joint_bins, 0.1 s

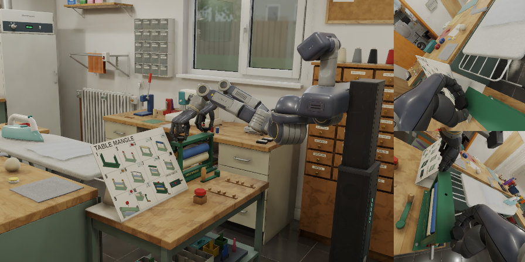R joints 12 80 -25 38 57 -91 -49, 677 -145 211, 0 0 -100, 50 87 0, 29, tips 15 23 124, 24 68 125, 6 66 125, -10 40 66, -22 39 59. L joints -43 86 61 49 -98 -88 55, 642 107 213, -1 0 -100, -50 -87 0, 29, tips 15 -23 124, 24 -66 125, 6 -68 125, -10 -40 66, -22 -39 59. Torso joints 554. Base. Camera -436 1483 644, 57 -79 -22, -81 -59 3

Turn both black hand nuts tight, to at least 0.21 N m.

128 128 128 128 128 128 128 28 129 136 126 128 124 127 128 125 127 128 128 127 129 128 126 128 128 128 128 128 128 128 29 129 121 126 128 131 127 128 131 127 128 128 126 128 128 126 128 128 128 128
